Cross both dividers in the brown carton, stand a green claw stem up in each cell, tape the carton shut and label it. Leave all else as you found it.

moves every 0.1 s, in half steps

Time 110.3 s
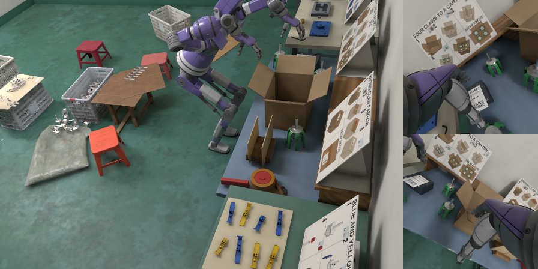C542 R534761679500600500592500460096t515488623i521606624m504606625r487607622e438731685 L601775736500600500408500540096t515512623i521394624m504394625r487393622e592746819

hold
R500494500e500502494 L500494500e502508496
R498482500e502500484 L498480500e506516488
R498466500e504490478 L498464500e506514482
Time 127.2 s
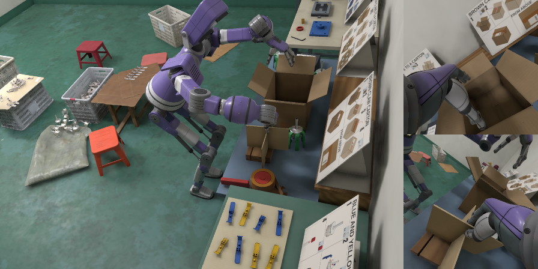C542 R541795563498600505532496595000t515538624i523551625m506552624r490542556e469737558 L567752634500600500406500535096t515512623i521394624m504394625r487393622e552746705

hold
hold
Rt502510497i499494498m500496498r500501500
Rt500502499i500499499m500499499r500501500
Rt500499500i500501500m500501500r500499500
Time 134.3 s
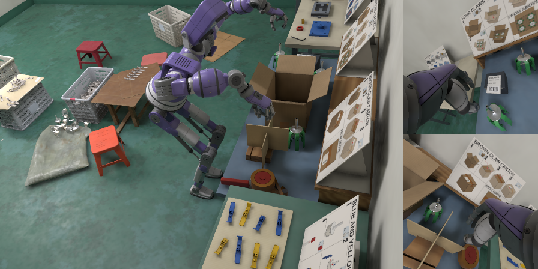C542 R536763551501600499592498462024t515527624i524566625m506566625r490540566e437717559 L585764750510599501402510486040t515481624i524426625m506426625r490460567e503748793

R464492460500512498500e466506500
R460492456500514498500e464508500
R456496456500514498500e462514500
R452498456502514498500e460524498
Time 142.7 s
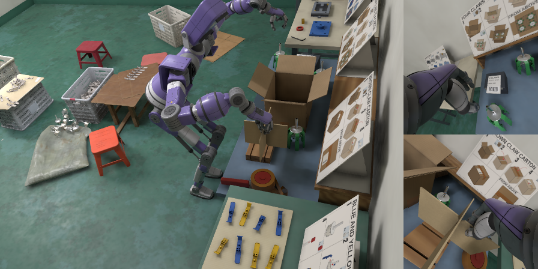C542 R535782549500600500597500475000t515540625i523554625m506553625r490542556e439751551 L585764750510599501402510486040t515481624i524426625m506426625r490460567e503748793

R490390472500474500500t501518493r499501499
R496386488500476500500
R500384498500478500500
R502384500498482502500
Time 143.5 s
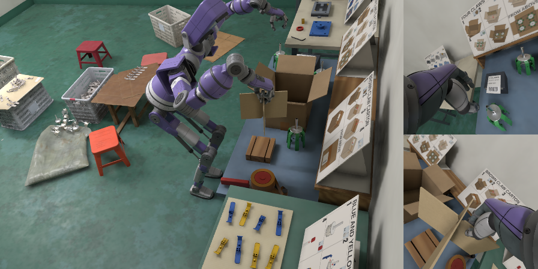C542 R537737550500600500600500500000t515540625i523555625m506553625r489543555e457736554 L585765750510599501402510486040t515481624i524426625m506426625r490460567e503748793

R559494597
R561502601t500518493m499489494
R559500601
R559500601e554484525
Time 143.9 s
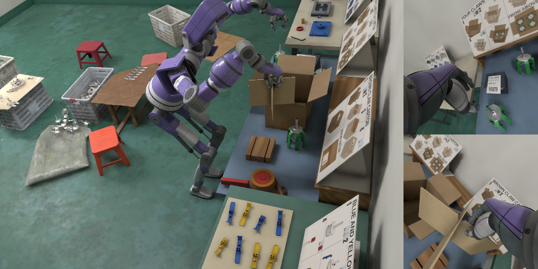C542 R549737571499600500600501500000t515540625i523555625m506553625r489543555e468734558 L585764750510599501402510486040t515481624i524426625m506426625r490460567e503748793

R559500601
R559500601
R559502603
R559500601
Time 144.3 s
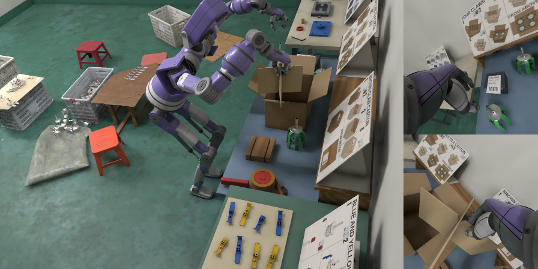C542 R562737592499600500600501500000t515540625i523555625m505553625r489543555e482730566 L585764750510599501402510486040t515481624i524426625m506426625r490460567e503748793

R557498601e561478553
R557500599502498498500e559478557
R555512593
R551532587
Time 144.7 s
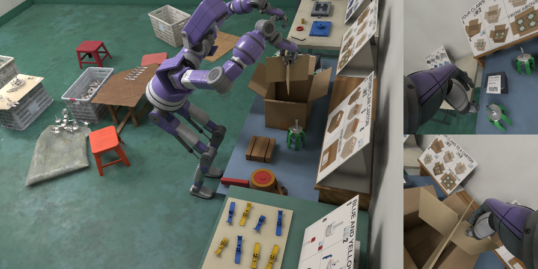C542 R574737612500600500600500500000t515540625i523555625m505553625r489543555e495726577 L585764751510599501402510486040t515481624i524426625m506426625r490460567e503748793

R537548566t499517493i499493497
R520554534
R506544510
R500520500
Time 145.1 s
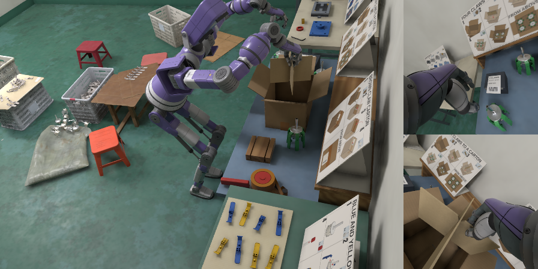C542 R579747622500600501600500500000t515540625i523554625m505553625r489543555e500731581 L585764750510599501402510486040t515481624i524426625m506426625r490460567e503748793

hold
hold
hold
hold
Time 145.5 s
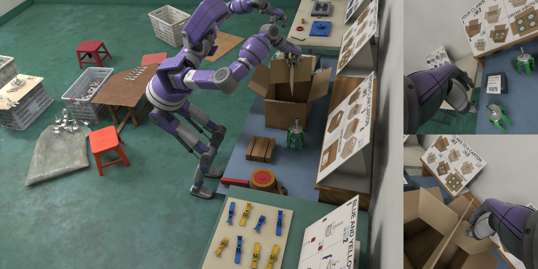C542 R579748622500600501600500500000t515540625i523554625m505553625r489543555e500731580 L585764751510599501402510486040t515481624i524426625m506426625r490460567e503748793

R500516498500494500500
R500534498502488498500
R502552496502490498500 L500500500
R500560498e488528480
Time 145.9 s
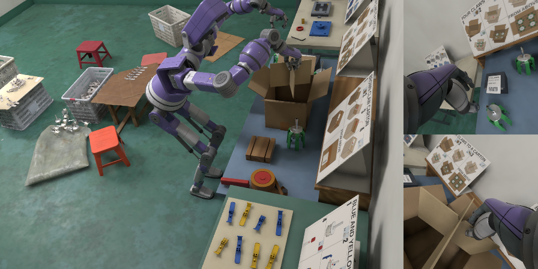C542 R579752621501600501600499506000t515540625i523554625m505553625r489543555e499736578 L585764751510599501402510486040t515481624i524426625m506426625r490460567e503748793

R498566500502502500500
R498566502502506500500
R496568502500514500500
R494570502500520500500
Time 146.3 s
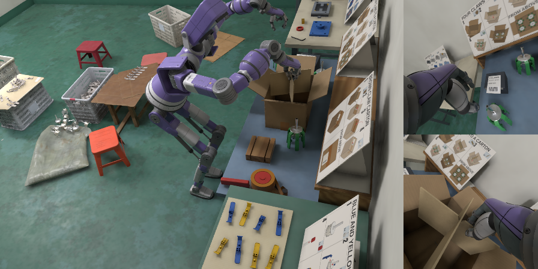C542 R579768621501600502600499501000t515540625i523554625m505553625r489543555e497742575 L585764751510599501402510486040t515481624i524426625m506426625r490460567e503748793

R492568502500522500500
R494566500500522500500
R494570502500522500500
R494568502500522500500e500526500
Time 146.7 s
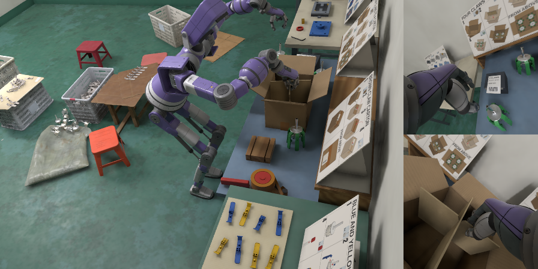C542 R577780621502600502599499487000t515540625i523554625m505553625r489543555e497749574 L585764751510599501402510486040t515481624i524426625m506426625r490460567e503748793

R494564502500520500500e502522502
R494560502500516500500t499517494m500488494
R496556502500510500500
R498546500500506500500
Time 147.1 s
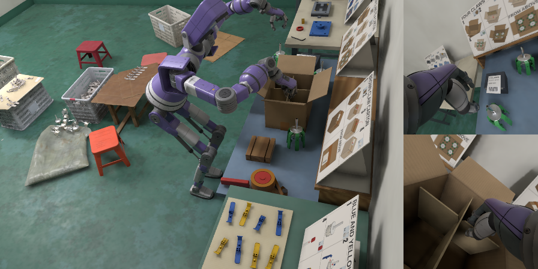C542 R576795622502600501597499474000t515540625i523554625m508552625r489543555e497754574 L585764751510599501402510486040t515481624i524426625m506426625r490460567e503748793

R500536500
R500528500
R500522500i499495498m496488493
R500518500
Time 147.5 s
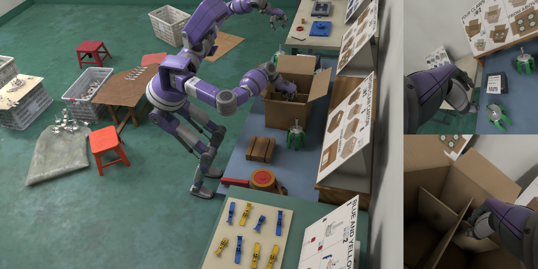C542 R576802622502600501596499473000t515540625i523554625m507552625r489543555e497758575 L585764751510599501402510486040t515481624i524426625m506426625r490460567e503748793

R500510500
R500504500i499494498m503490494
hold
hold
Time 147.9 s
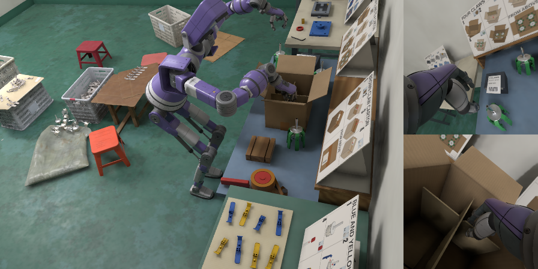C542 R576802622502600501596498473000t514540625i523554625m506552625r489543555e497758575 L585764751510599501402510486040t515481624i524426625m506426625r490460567e503748793

Rt500513495i499495498m500492495
Rt499505499i500498500m499497499
Rt499500500i500501500m498500500
Rt499499500i500502500m498501500
Rt500499500i500502500m499502500
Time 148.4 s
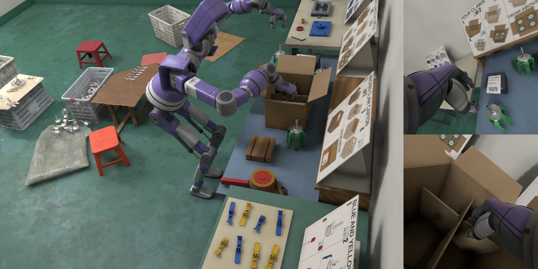C542 R576803622502600501596499473001t514537626i523555625m505553625r489543555e497759575 L585764751510599501402510486040t515481624i524426625m506426625r490460567e503748793

Rt500498499i500503500m499503500
Rt500494499i500506500m499506500r500499502
Rt501489499i500511500m500512500r500499505
Rt501486499i500516500m501516500
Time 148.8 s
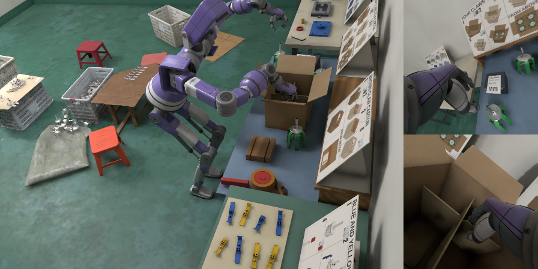C542 R576803622502600501596499473013t514532624i523562625m504559625r489542557e497759575 L585764751510599501402510486040t515481624i524426625m506426625r490460567e503748793

Rt501487500i500514500m502515500r501499505
Ri500508500r501499505
Ri500502500r500499505
Rr500499504
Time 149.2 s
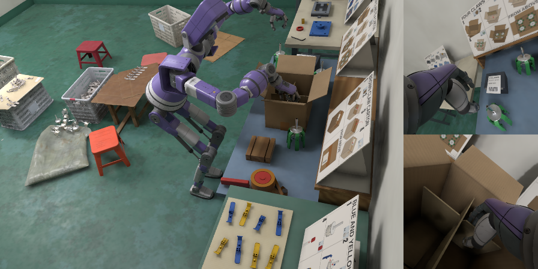C542 R576803622502600501596499473039t515520624i524575625m506574625r490541564e497759575 L585764751510599501402510486040t515481624i524426625m506426625r490460567e503748793

hold
hold
hold
R500496500
R500478500
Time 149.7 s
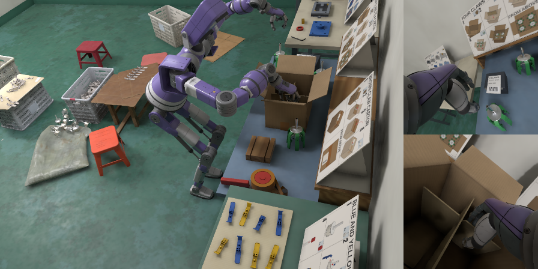C542 R576802622502600501596499473040t515519624i523574625m506574625r490540566e497759575 L585764751510599501402510486040t515481624i524426625m506426625r490460567e503748793

R500456498
R500432494e498462496
R500416488502500500500e496452494
R500404478502502498500e490452490
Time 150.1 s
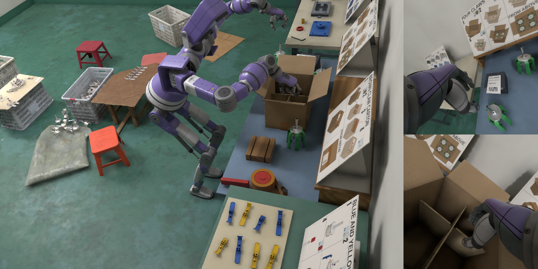C542 R576787620502600502596499473040t515519624i523574625m506574625r490540566e497752574 L585765751510599501402510486040t515481624i524426625m506426625r490460567e503748793

R500400468504502498500e486452488
R500398464504502496500
R498400462504502496500
R498402460504502496500
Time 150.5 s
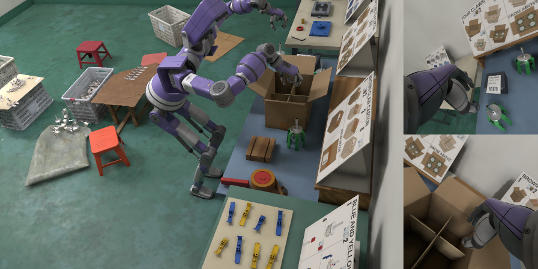C542 R576766613505600505596497471040t515519624i523574625m506574625r490540566e494742572 L585764751510599501402510486040t515481624i524426625m506426625r490460567e503748793

R500406454506504496500
R501416438508504496500
R499432422508506494500
R499452406510506490500e460490472
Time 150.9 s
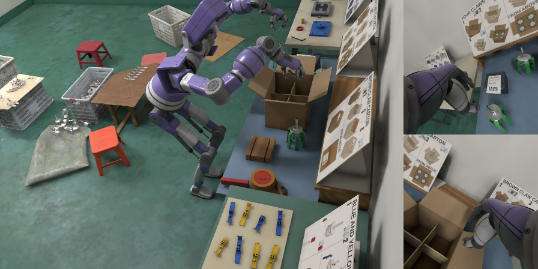C542 R576750599509599511594495468040t515519624i523574625m506574625r490540566e490737569 L585764751510599501402510486040t515481624i524426625m506426625r490460567e503748793

R497474398512508490500
R497496390514508490500
R499516396512508490500
R499548412510506492500
